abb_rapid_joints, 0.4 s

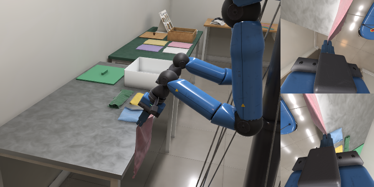R joints -22 -19 129 -10 -85 -69, 392 -134 1026, 45 -1 -89, 89 -2 45, 2. L joints -18 -19 129 -7 -84 -74, 399 142 1027, 45 -1 -89, -89 2 -45, 2. Torso joints 841. Base. Camera 117 1211 1612, 24 -89 -38, -96 -28 4
T_ROB_R: MoveAbsJ [-21.7,-19.0,129.3,-10.1,-85.4,-68.7], vmax, fine, tool0;
T_ROB_R: g_MoveTo 2.4;
T_ROB_L: MoveAbsJ [-18.0,-18.8,129.2,-7.4,-84.4,-74.2], vmax, fine, tool0;
T_ROB_L: g_MoveTo 2.4;
Set_torso [841.3];
Set_base [0.0,0.0,0.0];

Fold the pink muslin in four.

T_ROB_R: MoveAbsJ [-17.6,-12.3,117.7,-7.9,-82.1,-71.8], vmax, fine, tool0;
T_ROB_R: g_MoveTo 5.3;
T_ROB_L: MoveAbsJ [-15.0,-11.8,117.3,-5.7,-81.4,-76.6], vmax, fine, tool0;
T_ROB_L: g_MoveTo 5.4;
Set_base [-0.1,0.1,0.0];
